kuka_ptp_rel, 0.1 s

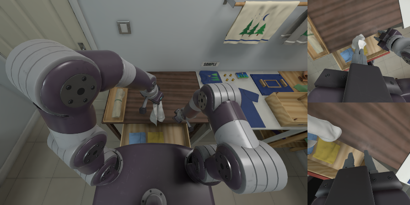R joints -4 -8 85 90 -13 -7 -22, 368 -159 883, 33 6 -94, 61 -77 17, 31. L joints -33 12 -3 132 0 21 0, 362 -9 1096, 26 -17 -95, -54 -84 0, 2. Torso joints 768. Base. Head 0 57. Camera 11 0 1630, 54 0 -84, 0 -100 0

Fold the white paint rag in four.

L: GRIP(0.0)
